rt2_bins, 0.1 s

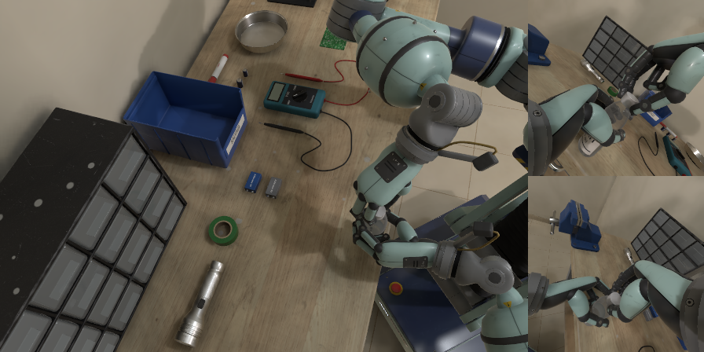R 442 -133 137, 0 0 -100, 100 10 0, 16, tips 15 31 123, 24 63 125, 6 61 124, -11 43 55. L 441 -149 78, -1 -95 -30, -100 1 0, 18, tips 16 -30 124, 24 -62 124, 7 -63 124, -10 -43 56. Camera 671 58 771, -11 -48 -87, -90 42 -12

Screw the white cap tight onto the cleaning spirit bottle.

0 128 128 127 128 128 91 253 127 123 130 128 131 129 128 130 129 128 128 128 128 128 128 128 128 128 248 128 128 128 128 128 128 128 128 128 128 128 128
